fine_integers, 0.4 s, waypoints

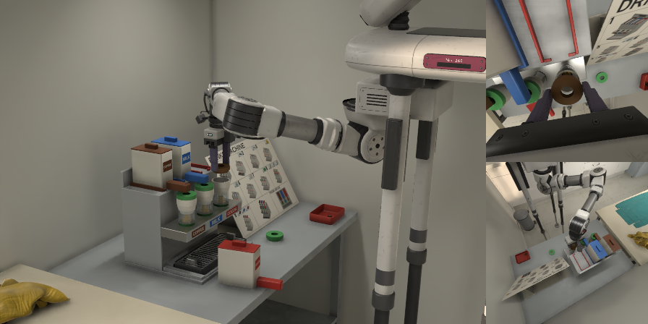R 705 -16 281, -1 0 -100, -2 -100 0, 57. Base. Camera -329 1718 878, 46 -84 -28, -88 -48 0
70483,-1581,28057,31404,-280,-98,5693,0,0,0

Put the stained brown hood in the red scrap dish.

65271,-14124,24921,31366,-396,-14,5202,-3,-2,0
